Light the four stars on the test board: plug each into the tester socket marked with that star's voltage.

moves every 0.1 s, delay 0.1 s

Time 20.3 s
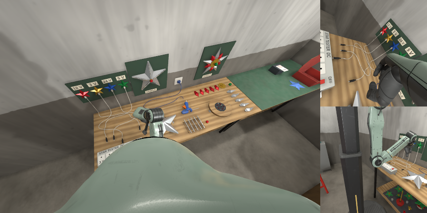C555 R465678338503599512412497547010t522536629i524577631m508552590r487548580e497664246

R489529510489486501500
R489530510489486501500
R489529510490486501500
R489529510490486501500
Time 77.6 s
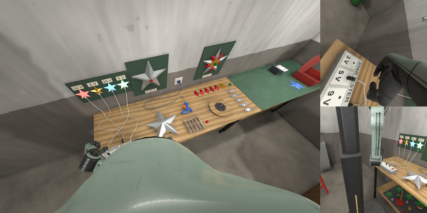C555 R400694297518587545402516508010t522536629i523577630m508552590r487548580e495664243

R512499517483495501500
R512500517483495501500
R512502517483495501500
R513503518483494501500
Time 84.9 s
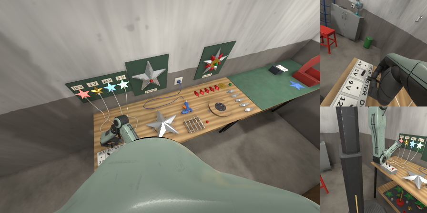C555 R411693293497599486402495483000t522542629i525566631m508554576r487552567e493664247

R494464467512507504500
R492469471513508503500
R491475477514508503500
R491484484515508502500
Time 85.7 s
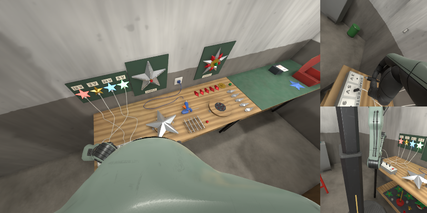C555 R404678279495596529400494502000t522541629i525566631m508554576r487552567e507664238

R489512499517507497500
R489514500518506497500
R489516501518506497500t501506498i501494497
R490517501517507496500t501505498i501495497
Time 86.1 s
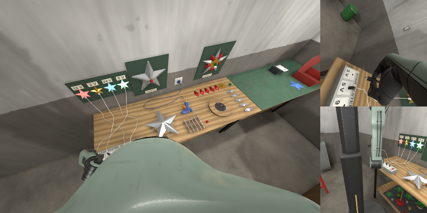C555 R399684280505583556401498512000t522541629i524567632m508554576r487552567e507664241

R490518502517507496500r500500501
R490519502518506496500
R490520502518506496500t501506497i501494497
R490520502517506496500t501507497i501493496
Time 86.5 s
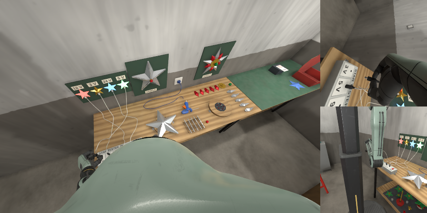C555 R395691282517564575403500522000t522541629i525567631m508554576r487552568e500664242

R490520502517506496500t501508497r500500499
R491520502517506497500t502509496i502492495
R491520501517506497500i502491495
R492519501514505497500t501509496
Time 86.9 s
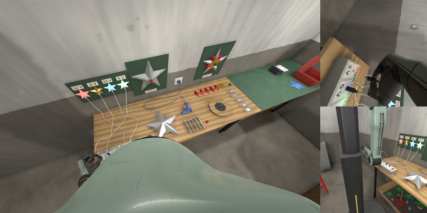C555 R391699283528542587405497531000t522541629i525566631m508554576r487552567e489664240

R495519500509503498500
R498517501505501499500
R500512501
R500507500
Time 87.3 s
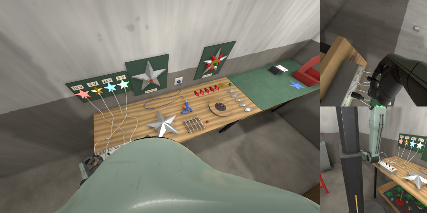C555 R390705283531532589406496534000t522541629i525566631m508554576r487552567e484663239

Rt501508496i501492496
R500501500t501505498i500495498m500500499
Rt501504498i500496498
Rm500500501r500500501
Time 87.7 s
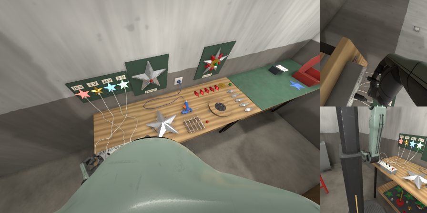C555 R390707283531533589406496534000t522541629i525567631m508554575r487552567e483663239

Rt501505498i501495497
R500501500500500501500m500500501
R500504500501500503500
R500506500501500503500m500500499
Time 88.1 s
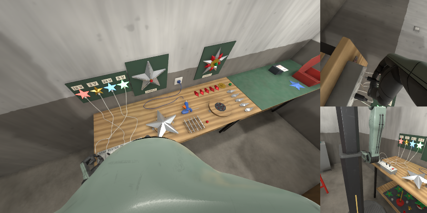C555 R390707283530533589406495534000t522541629i525566631m508554577r487552568e483663239

R499506501r500500499
R499505500
R500505500
hold
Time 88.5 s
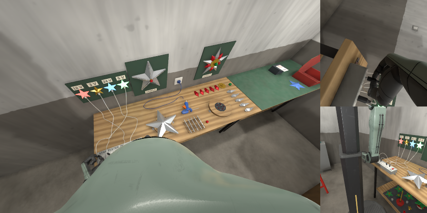C555 R389709284530533590406493534000t522541629i525566631m508554576r487552567e482663239

Rt502507497i501494497
Rt502508497i501493496
Rt502509496i502492495
Rt502510496i502491495
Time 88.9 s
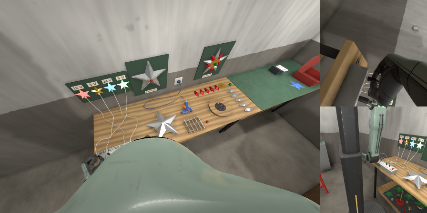C555 R389710284530533590406493534000t521541629i525566631m508554576r487552567e482663239

Rt503511495i502490495
hold
hold
R501503500t503514493i502488493m500500501r500500501
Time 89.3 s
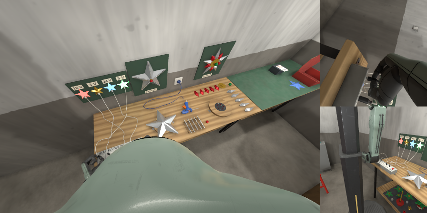C555 R389710284530533590406493534000t521541629i525566631m508554576r487552567e482663239

R501504501t504521489i504481488
R501506501t505525485i505478484
R501509501t505525485i505477484
R502511501m500500499
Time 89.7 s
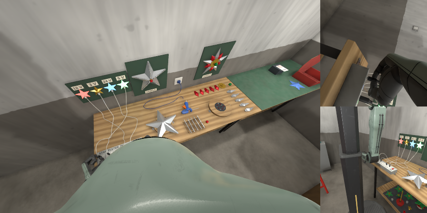C555 R390711284529533590406493534000t521542628i525566631m508554576r487552568e482663239

R502510502
R502510502r500500499
hold
hold
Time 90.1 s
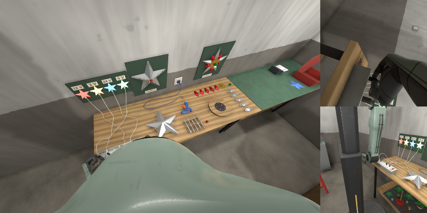C555 R389712284529533590406492534000t519543628i525566631m508554576r487552567e481663239

hold
R501508502t503513494i502487493
R501506502t501500500i500499500
R500503501t500499500i500501500
R500500501t501499500
R500496500i500501500
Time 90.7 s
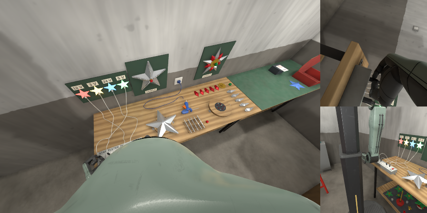C555 R390712283529534590406493534001t518540628i525567631m508554576r487552567e482663239

R499493498t501500500i500501500
R497492494t500496500i499505500m500500501r500500501
R496490491499501500500t502491500i499511499m500499506r500498506
R494484487497501501500t503489501i499512499m500498509
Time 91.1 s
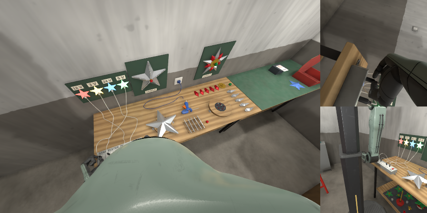C555 R388708280530534589406493534011t520534628i524575630m508553579r487550571e482663238

R493476484494501503500t503491501i499510500m500498509r500499506
R493470480492501504500t501496500m500500507r500499506
R493467479490501503500t501500500m500501505r500499506
R494467479489501503500
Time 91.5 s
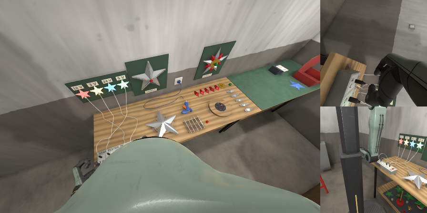C555 R385697272529546584407493536020t522528629i523583631m508552588r487549577e481663237

R496469480490500503500t500501500
R497476485493499502500r500500501
R499485491495499501500
R500493496
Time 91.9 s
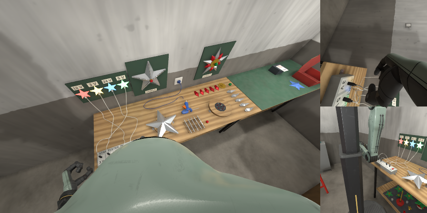C555 R384686265526557578407494535019t522529629i523583631m508553589r487549580e480663237

hold
hold
hold
hold
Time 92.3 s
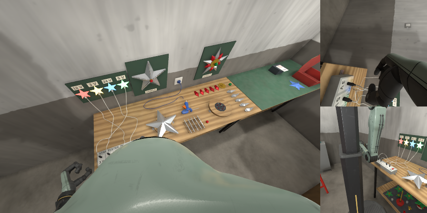C555 R384686265526557578407494536019t522529629i523583631m508553589r487549580e480663237

hold
hold
hold
hold
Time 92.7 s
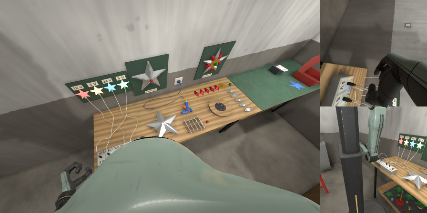C555 R384686265526557578407494536019t522529629i523583631m508553589r487549580e480663237

hold
hold
hold
hold
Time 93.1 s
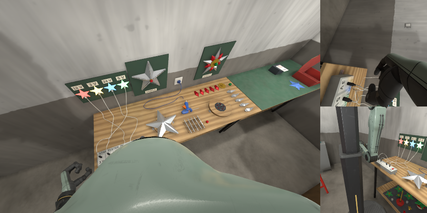C555 R384686265526557578407494536019t522529629i523583631m508553589r487549580e480663237

done
